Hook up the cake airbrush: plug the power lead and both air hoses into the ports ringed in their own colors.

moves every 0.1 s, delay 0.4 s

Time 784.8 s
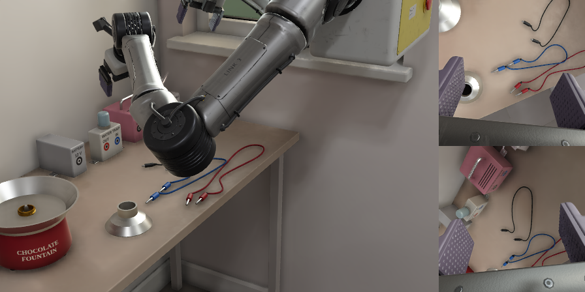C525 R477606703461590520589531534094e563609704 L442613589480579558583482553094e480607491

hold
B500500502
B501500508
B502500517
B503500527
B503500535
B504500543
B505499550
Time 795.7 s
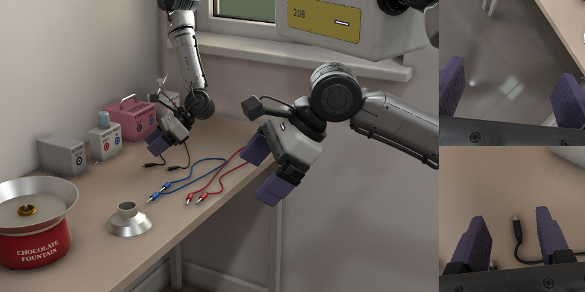C525 R445679644423560479474500597050e466584697 L511613465439579503482482597094e615607463

R499510500499498500500
hold
hold
hold
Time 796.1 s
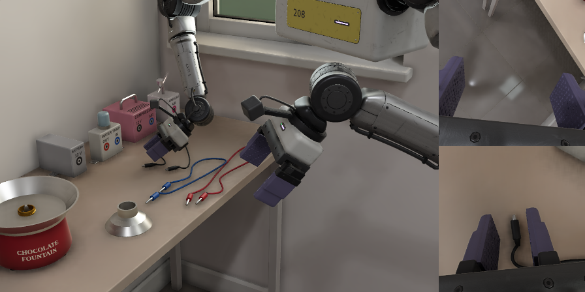C525 R444685644422558476471500596028e466587695 L511613465439579503482482597094e615607463

R500501500
R500503500
R500505500
R500506500
R500505500
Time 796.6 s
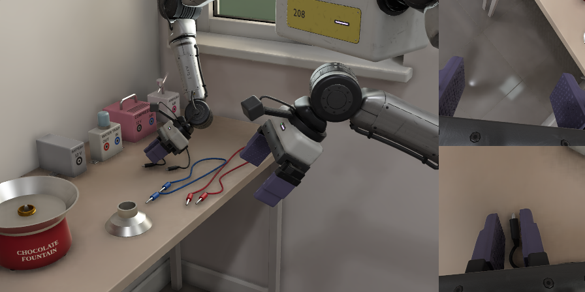C525 R444686644423558475469500595020e467589695 L511613465439579503482482597094e615607463

R500505500
R500505500
R500506500
R500505500
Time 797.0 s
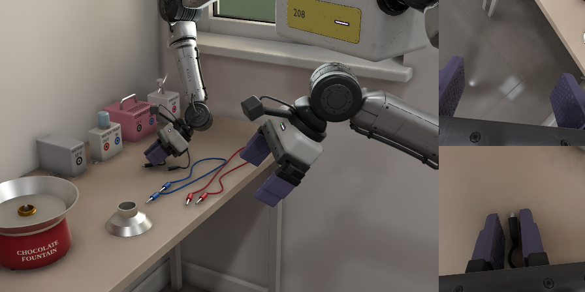C525 R444688644423558475469500595020e467590694 L511613465439579503482482597094e615607463

R500500500
hold
hold
hold
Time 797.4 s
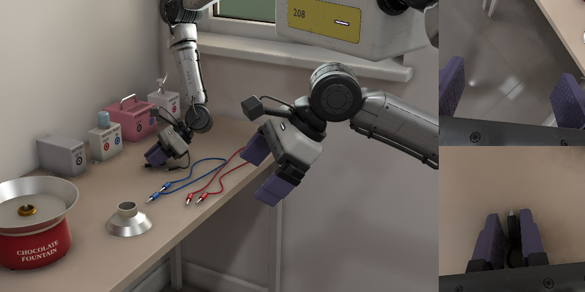C525 R444690644422558475469500595020e468592694 L511613465439579503482482597094e615607463

hold
hold
hold
R500501500501500500480
hold
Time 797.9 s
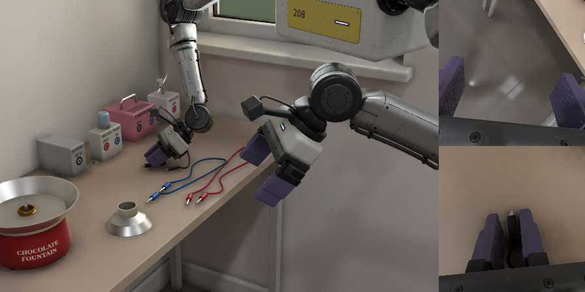C525 R444690644423558475469500595020e468592694 L511613465439579503482482597094e615607463

hold
hold
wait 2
R500499501
R500493501500501500500
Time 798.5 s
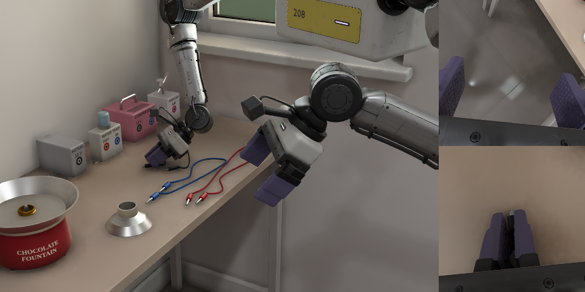C525 R444690643423558475469500595010e468592694 L511613465439579503482482597094e615607463

R500485502500504500500
R499472509500511500500
R499463518500518501500
R499469533500525501500
R499482545500531501500
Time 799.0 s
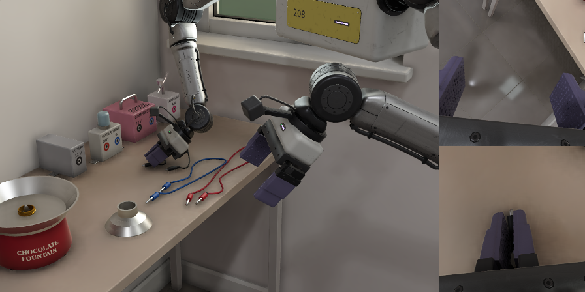C525 R444689644422558476470500595009e467591694 L511613465439579503482482597094e615607463

R498492550500533500500
R496496551500532500500
R489501548500527500500
R484506541501521500500
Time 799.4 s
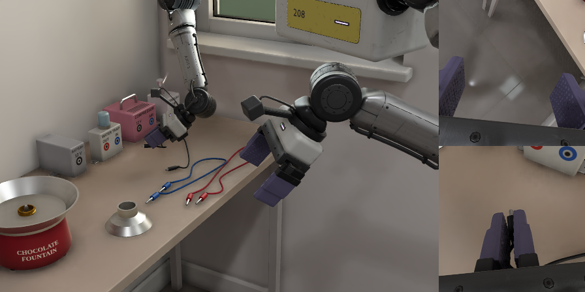C525 R443676652419558495494500600009e466582698 L510613465439579503482482597094e615607463

R485508529500514500500
R489506517500508500500
R494503508
hold
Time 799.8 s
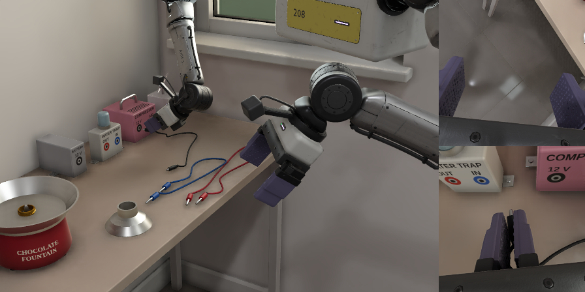C525 R441674672424558530537500593009e466577699 L511613465439579503482482597094e615607463

hold
hold
R502504505
R504507510
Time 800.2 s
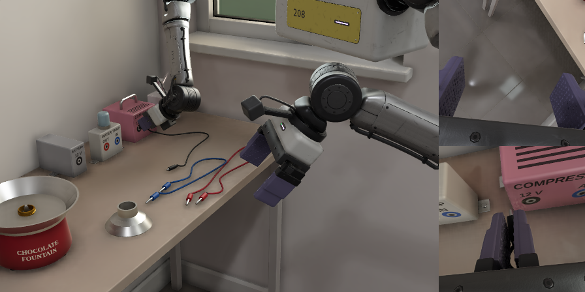C525 R436677681429558541550500587009e466577699 L511613465439579503482482597094e615607463

R504508513
R503508513500501500500
R500506510
R498503507
R496501505
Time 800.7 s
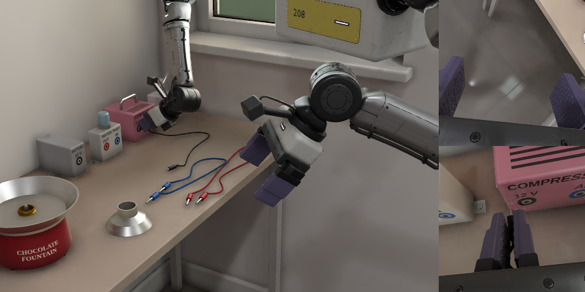C525 R436678683429558541550500587009e466577699 L511613465439579503482482597094e615607463

R495500504
R493499504
R490497506501500502500
R486495508
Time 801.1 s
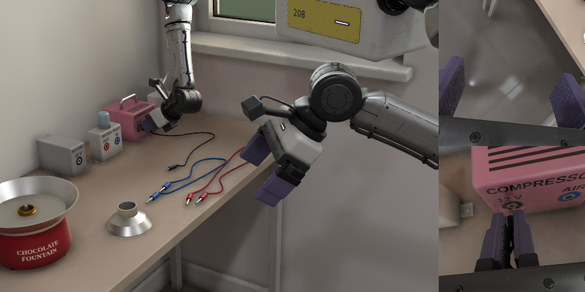C525 R437681687430558541550500586009e466578700 L511613465439579503482482597094e615607463

R483494509502500504500
R480493512
R477492513503500505500
R475490515504500506500
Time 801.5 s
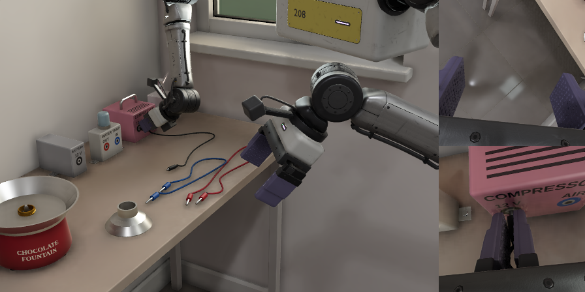C525 R435681688430558541550500586009e466577700 L511613465439579503482482597094e615607463

R471489517504500507500
hold
hold
R470490517
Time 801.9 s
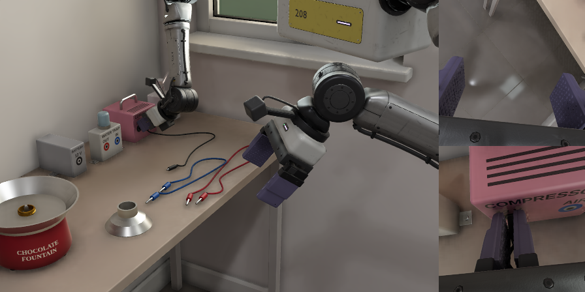C525 R434681689430558541550500586009e466576700 L512613464439579503482483597094e615607463

R472491517504500506500
R478493513503500505500
R486495508502500503500
R494498503501500502500
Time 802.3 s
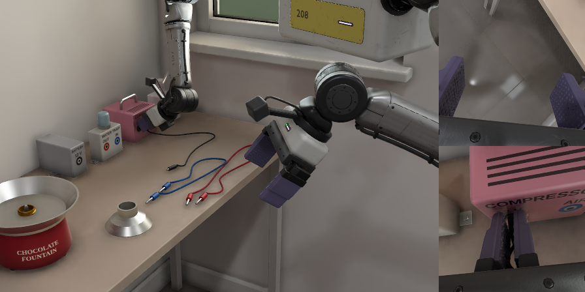C525 R434681689430558541550500586009e466576700 L512613464439579503482483597094e615607463

R501500499500500500500
R502501498
R502501498
hold
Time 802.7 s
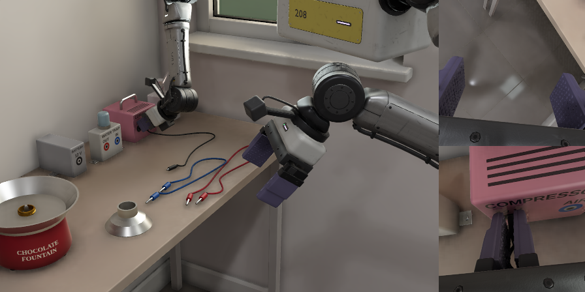C525 R434681689430559541550500586009e466576700 L511613465439579503482482597094e615607463

hold
R503501498500500500515
hold
hold
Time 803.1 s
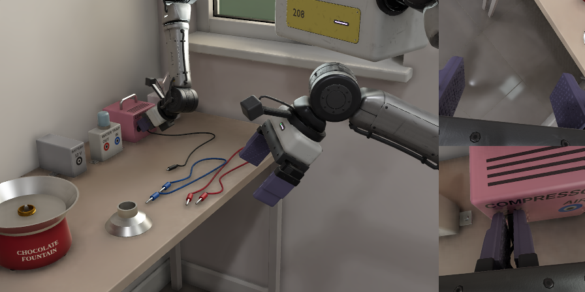C525 R434681689430558541550500586009e466577700 L510613465439579503482482597094e615607463

hold
R500498500
R501492499500498500500
R504485496500495499500
R509476487499487499500
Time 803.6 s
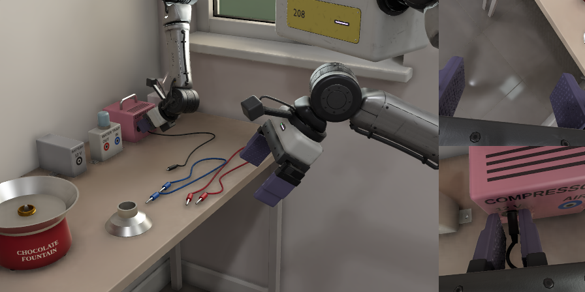C525 R435681688430558541550500586023e466578700 L511613465439579503482482597094e615607463

R514471476499479498527
R519478464499473497500
R521490455499469496500
R522500450499466496500
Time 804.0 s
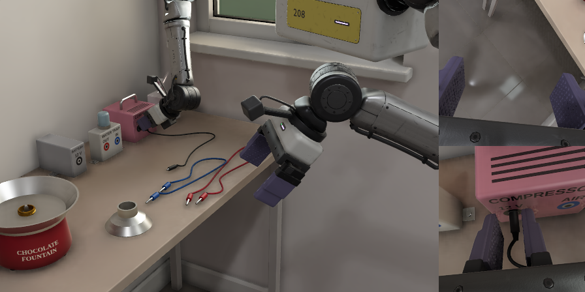C525 R436678688429559539548500588024e466575700 L511613465439579503482482597094e615607463

R523507450500465497500
R523514450500466500500
R523520450499466501500
R523523453498468502500
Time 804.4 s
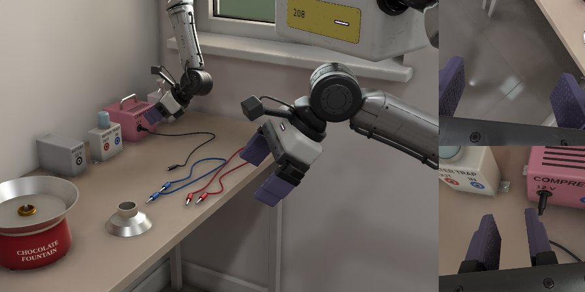C525 R443669674422562510513500599034e465567702 L511613465439579503482482597094e615607463

R521523458498471503500e503529492
R516519470499479502500
R509512481499487501500
R504506492499493500500
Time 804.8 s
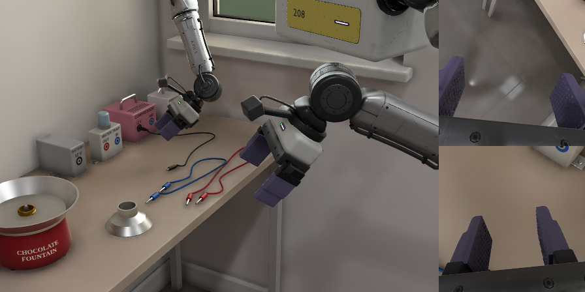C525 R453674653428563473464500593051e467574702 L511613465439579503482482597094e615607463

hold
R500500500500500500500
hold
hold
